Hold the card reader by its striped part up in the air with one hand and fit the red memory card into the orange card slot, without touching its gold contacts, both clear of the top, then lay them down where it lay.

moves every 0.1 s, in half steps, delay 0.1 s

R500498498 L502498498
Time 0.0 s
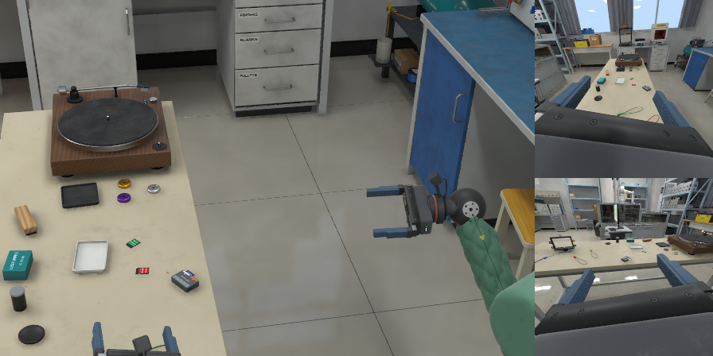C533 R558771632400507498496476597110e664864571 L440748512475507597593528522110e458815356

R500494498 L500494498
R502484498e497486503 L500484498e499490504
R502472498e498474502 L502472498e500476502
R502460498e498462500 L503460497e502464502
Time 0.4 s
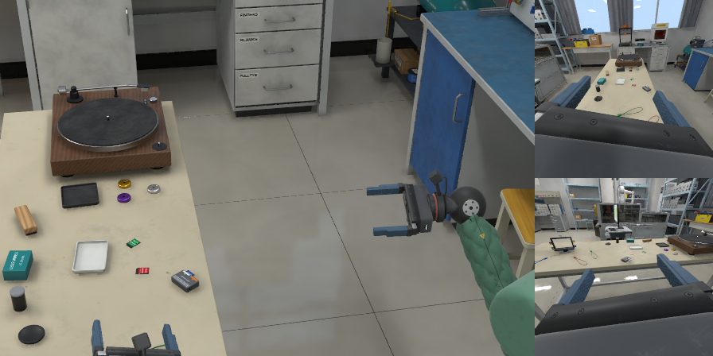C533 R558768632400507498496476597110e664861572 L440745512475507597593528522110e458812356

R503452497e497456503 L503452497e499458504
R500442498e495450511 L500442498e494454507
R500444498e495452511 L500444498e494454507
R500450498e497456505 L500452498e497458505
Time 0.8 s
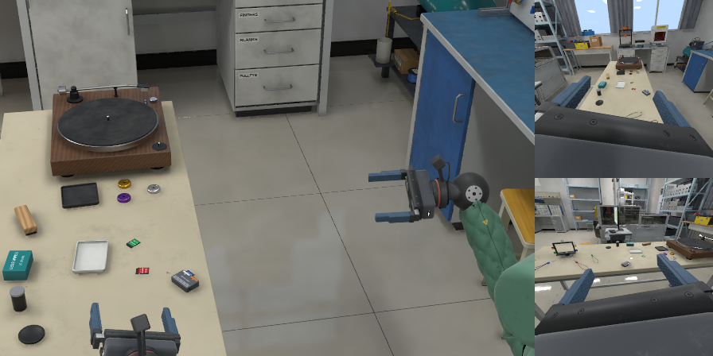C533 R558758632400507498496476597110e664851573 L440734512475507596593528522110e457803356

R502458498e498458500 L502458498e502462502
R502458498e498458500 L502458498e502462502
R502456498e498458502 L503454497e499460504
R500454498e497458503 L503454497e499460504
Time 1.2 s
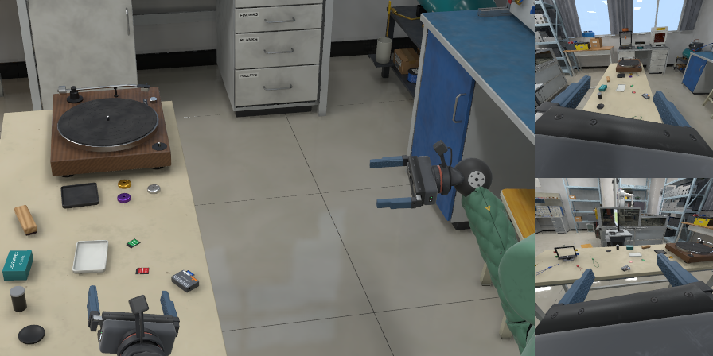C533 R558749632400507498496476597110e664842573 L440725512475507596593528522110e457794356

R500454498e495458503 L500456498e499460504
R500454498e496456501 L500454498e499458504
R503454497e498456502 L502454498e499458504
R503454497e498456502 L502454498e499458504
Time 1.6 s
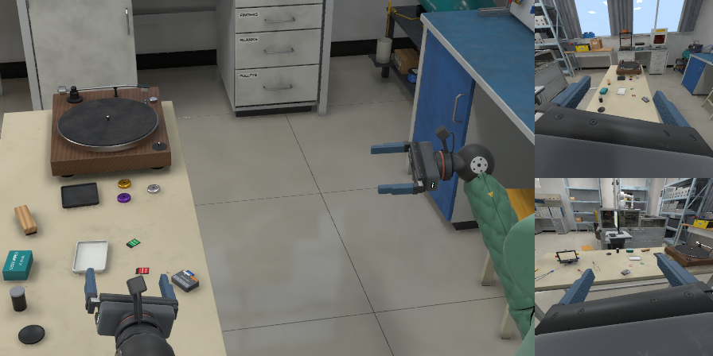C533 R558740632400507498496476597110e664833573 L440716512475507596593528522110e457784356

R502454498e497456503 L502454498e499460504
R500456498e496458501 L501456496e499460504
R500456498e496458501 L501456496e499460504
R502464498e497462497 L502464498e502464500
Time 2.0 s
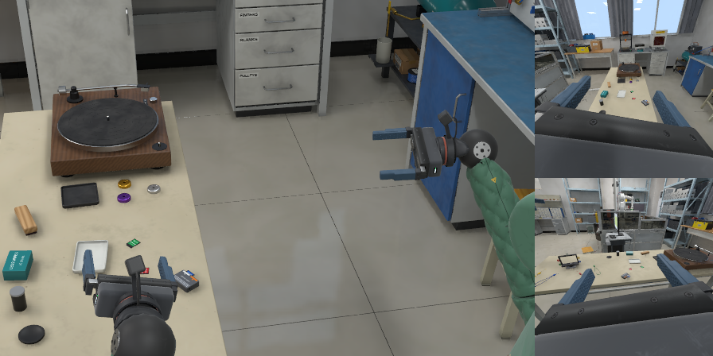C533 R558731632400507498496476597110e664824573 L440707512475507596593528522110e457775356

R502474498e497468493 L502474498e504470501
R502486498 L502486498
hold
R500496498 L500498498
